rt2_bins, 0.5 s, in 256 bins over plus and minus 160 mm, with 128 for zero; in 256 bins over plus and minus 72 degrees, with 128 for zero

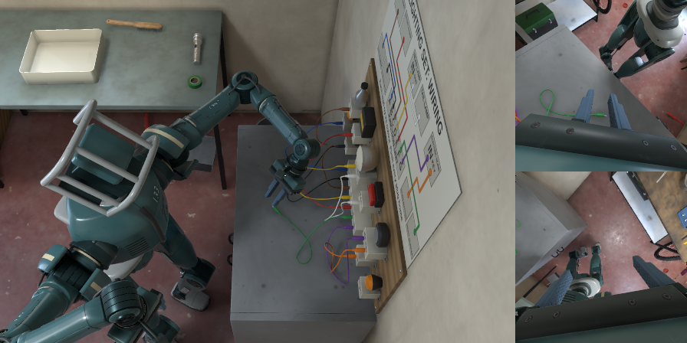R 322 -252 1340, 0 0 -100, 0 -100 0, 110. L 355 297 1074, -26 -51 -82, -89 46 0, 27. Base. Camera 671 -365 2421, -26 46 -85, 88 47 -1

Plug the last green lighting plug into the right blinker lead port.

0 128 128 128 128 128 128 0 125 138 105 129 128 65 193 128 128 128
